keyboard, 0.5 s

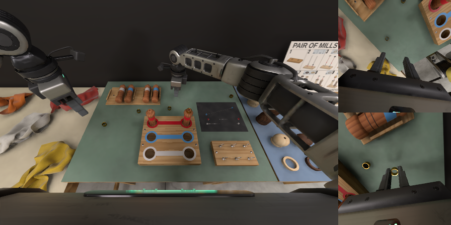R 39 441 441, 0 100 1, 18 -1 98, 19. L -290 289 228, 0 100 0, 64 0 -76, 50. Base. Head 0 55. Camera 485, 0 82 57, 100 0 0

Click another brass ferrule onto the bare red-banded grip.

R> a52 r63 s82 q7 x19
